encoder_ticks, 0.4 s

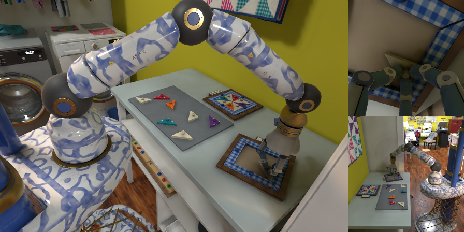R joints 43 55 -23 73 23 56 29, 377 -478 31, 1 0 -100, -16 -99 0, 13, tips 0 -15 146, 13 7 146, -11 6 146. Torso joints 505. Base. Camera -168 -445 520, 70 43 -57, 55 -83 4
2542,2668,1788,2884,2308,2686,2376,13,0,-15,146,13,7,146,-11,6,146,505,0,0,2048

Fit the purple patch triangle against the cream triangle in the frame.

2541,2665,1787,2884,2307,2689,2377,19,0,-17,146,15,9,146,-14,8,147,505,0,0,2048
